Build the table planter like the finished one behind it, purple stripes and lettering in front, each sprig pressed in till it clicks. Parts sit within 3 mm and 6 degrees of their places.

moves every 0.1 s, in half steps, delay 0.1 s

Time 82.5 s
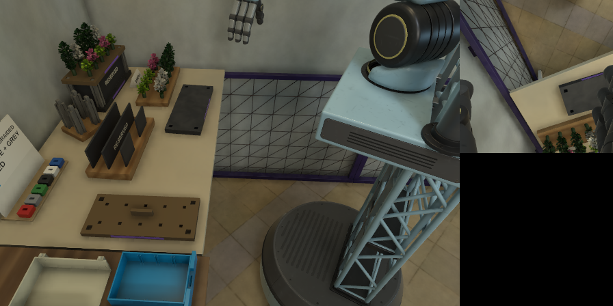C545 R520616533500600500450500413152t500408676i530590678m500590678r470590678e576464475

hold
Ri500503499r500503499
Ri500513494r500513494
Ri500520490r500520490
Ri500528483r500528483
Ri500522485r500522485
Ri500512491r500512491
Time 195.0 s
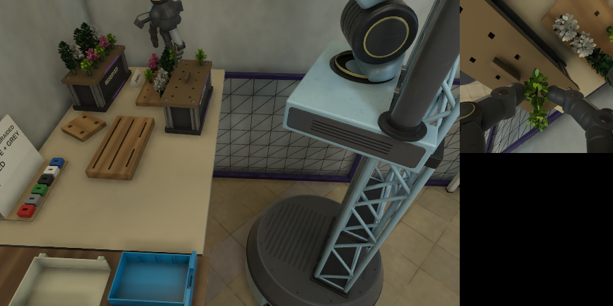C545 R455623501511599513444495583022t500476675i530595676m500521677r470597675e503475433

R584508457
R559532470
R530544485499502498500
R509534496
hold
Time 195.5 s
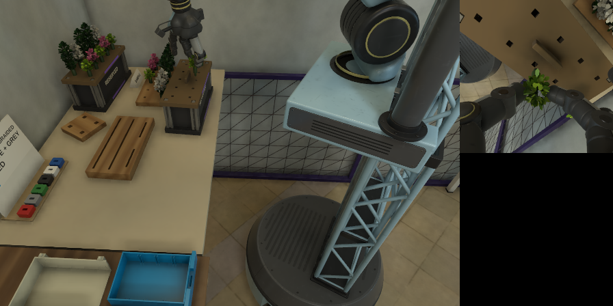C545 R470628493512598513445496584023t500476675i530595676m500522677r470595676e511469430

R500500500
hold
hold
hold
R496502495504500494500
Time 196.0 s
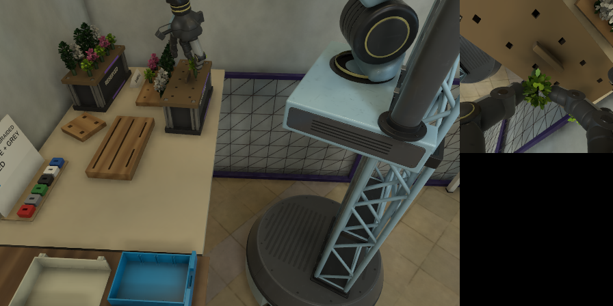C545 R470629493513598512445496584026t500475675i530595676m500524677r470595676e510470430

R490506493507500490500
R490510493
R500510500503500497500
R507510506
R506510504
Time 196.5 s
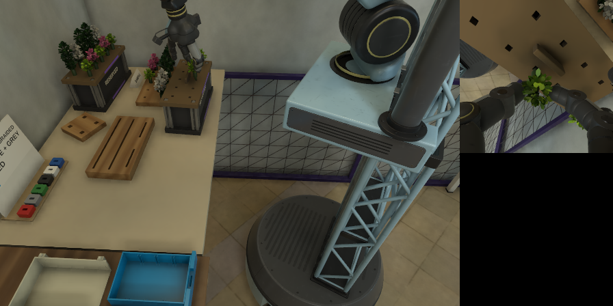C545 R470630493517597516445496584028t500474675i530595676m500526678r470595676e506473426

R503512501
R500516500
R497522499
R497524499
R500516500
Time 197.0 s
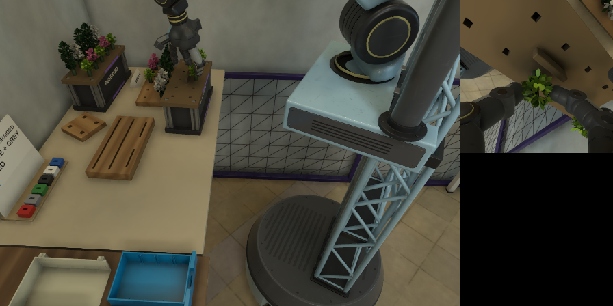C545 R470634493518597516445496584028t500474675i530595676m500526678r470595676e503475427

R499514498m500473490
R497504499
R497494499
R500494500
hold
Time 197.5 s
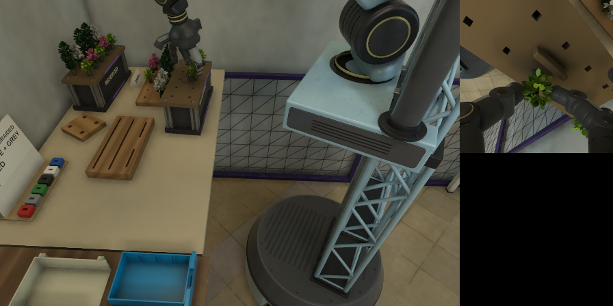C545 R470634493517597516445496584028t500474675i530595676m500526678r470595676e503475427

hold
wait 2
R499502498t500512496m500479493
R499504498t500504499m500493498
Rt500499500m500500501
Rm500501500
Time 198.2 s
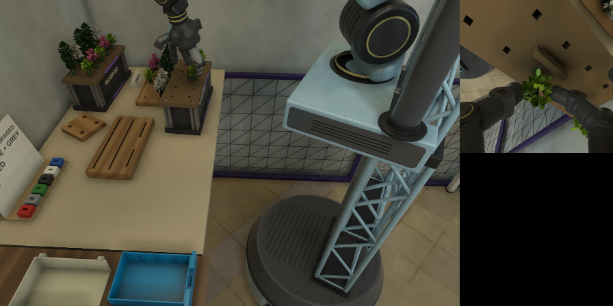C545 R470634493517597516445496584029t500473675i530595676m500526678r470595676e503475427

Rt500499500
Rm500500499
Rt500497500m500502500
R500484500t500496500m500503500
R501462502m500503500
